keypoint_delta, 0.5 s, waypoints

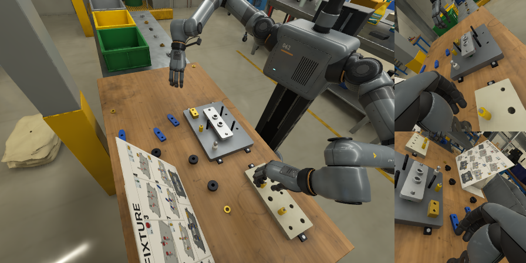R -47 495 727, 0 100 -1, -9 -1 -100, 40, tips 17 19 124, 26 75 125, 6 75 124, -15 75 121. L 270 523 238, -2 100 0, 70 2 -71, 22, tips 16 -28 123, 25 -66 124, 6 -66 124, -14 -67 121. Base. Camera 626, 5 76 64, 100 -7 0

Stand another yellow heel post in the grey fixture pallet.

R499501500500500495501501504t500500500i500499500m500500500r500500500 L549512434499500503505500497t500500500i500499500m500500500r500500500 B500500500
